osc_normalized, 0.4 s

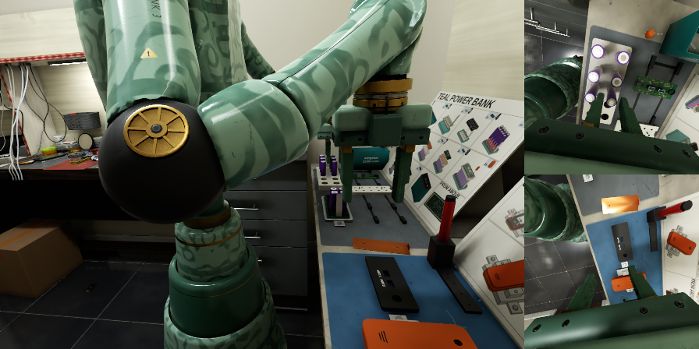R 315 -289 176, 0 0 -100, 99 -13 0, 57. L 385 218 71, 1 0 -100, 99 -13 1, 28. Base. Camera 173 -648 338, -3 94 -33, 100 1 -6

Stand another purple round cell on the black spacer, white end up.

[0.000, 0.000, 0.000, 0.000, 0.000, 0.000, -0.04, 0.000, -0.002, -0.013, 0.000, 0.000, 0.000, 0.81, 0.000, 0.000, 0.000]
